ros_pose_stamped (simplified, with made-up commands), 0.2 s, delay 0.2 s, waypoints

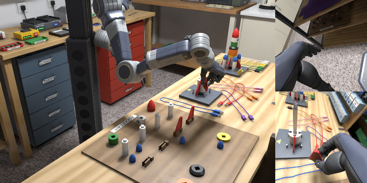R 506 -312 941, -17 25 -95, 84 54 -1, 1, tips 15 37 124, 23 52 125, 6 53 125, -10 43 56, -22 42 51. L 124 253 652, 0 0 -100, -100 0 0, 96, tips 15 12 123, 21 -106 124, 4 -106 125, -13 -107 122, -28 -104 102. Base. Camera 360 -1380 1428, -12 88 -45, 99 13 -1
right_pose: {position: {x: 0.5058, y: -0.3124, z: 0.9407}, orientation: {x: -0.472, y: -0.868, z: -0.068, w: 0.134}}
right_gripper: {position: 0.0008}
right_thumb: {thumb_x: 0.0149, thumb_y: 0.0369, thumb_z: 0.1239}
right_index: {index_x: 0.0235, index_y: 0.0525, index_z: 0.1252}
right_middle: {middle_x: 0.0062, middle_y: 0.0529, middle_z: 0.1252}
right_ring: {ring_x: -0.0101, ring_y: 0.0431, ring_z: 0.0557}
right_little: {little_x: -0.0219, little_y: 0.0417, little_z: 0.0507}
left_pose: {position: {x: 0.1244, y: 0.2535, z: 0.6517}, orientation: {x: -0.706, y: 0.709, z: 0.002, w: 0.001}}
left_gripper: {position: 0.0960}
left_thumb: {thumb_x: 0.0151, thumb_y: 0.0120, thumb_z: 0.1231}
left_index: {index_x: 0.0211, index_y: -0.1057, index_z: 0.1242}
left_middle: {middle_x: 0.0040, middle_y: -0.1062, middle_z: 0.1253}
left_ring: {ring_x: -0.0126, ring_y: -0.1069, ring_z: 0.1215}
left_little: {little_x: -0.0282, little_y: -0.1044, little_z: 0.1022}
base: {forward: 0.0000, left: 0.0000, turn_left: 0.000}

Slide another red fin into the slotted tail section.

right_pose: {position: {x: 0.5484, y: -0.2347, z: 0.9406}, orientation: {x: -0.345, y: -0.927, z: -0.050, w: 0.139}}
right_gripper: {position: 0.0004}
right_thumb: {thumb_x: 0.0158, thumb_y: 0.0459, thumb_z: 0.1204}
right_index: {index_x: 0.0231, index_y: 0.0481, index_z: 0.1237}
right_middle: {middle_x: 0.0061, middle_y: 0.0483, middle_z: 0.1235}
right_ring: {ring_x: -0.0102, ring_y: 0.0434, ring_z: 0.0556}
right_little: {little_x: -0.0215, little_y: 0.0417, little_z: 0.0507}
left_pose: {position: {x: 0.1239, y: 0.2532, z: 0.6517}, orientation: {x: -0.707, y: 0.707, z: 0.001, w: -0.001}}
base: {forward: 0.0001, left: 0.0000, turn_left: 0.000}
